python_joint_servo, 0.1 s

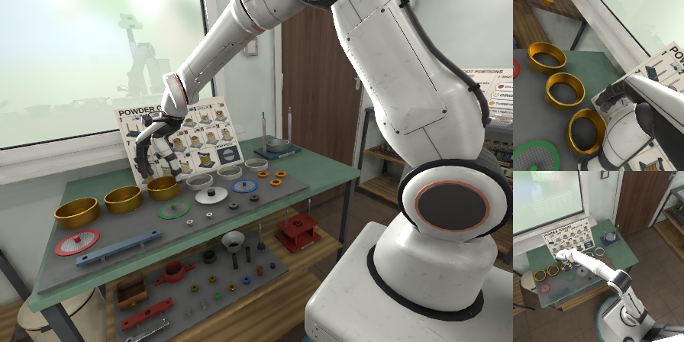R joints -8 27 93 5 28 -25, 749 135 80, 0 0 -100, 96 28 -1, 114, tips 21 -1 176, 34 134 178, 9 134 178, -14 57 94, -30 55 84. Torso joints 405. Base. Camera 56 403 392, 63 -64 -43, -73 -68 -6
arm.servo_j([-0.137, 0.472, 1.617, 0.081, 0.490, -0.429])
arm.gripper.move(0.114)
arm.move_thumb(0.021, -0.001, 0.176)
arm.move_index(0.034, 0.134, 0.178)
arm.move_middle(0.009, 0.134, 0.178)
arm.move_ring(-0.014, 0.057, 0.094)
arm.move_little(-0.030, 0.055, 0.084)
torso.move(0.405)
base.move(0.000, 0.000, 0.000)

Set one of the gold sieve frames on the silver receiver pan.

arm.servo_j([-0.138, 0.474, 1.618, 0.082, 0.485, -0.428])
